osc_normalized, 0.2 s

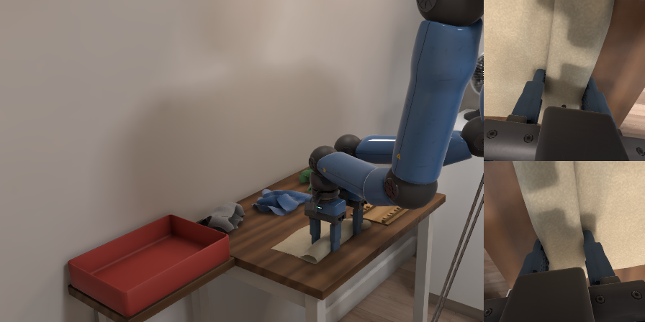R 451 -45 17, 0 0 -100, 100 5 0, 45. L 446 64 16, 0 0 -100, -100 -4 0, 48. Base. Camera -336 1121 702, 67 -66 -33, -71 -70 -5

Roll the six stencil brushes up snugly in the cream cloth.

[-0.005, 0.000, -0.001, -0.001, -0.004, -0.005, 0.10, -0.007, -0.001, -0.002, 0.000, 0.000, 0.000, 0.05, 0.000, 0.000, 0.000]
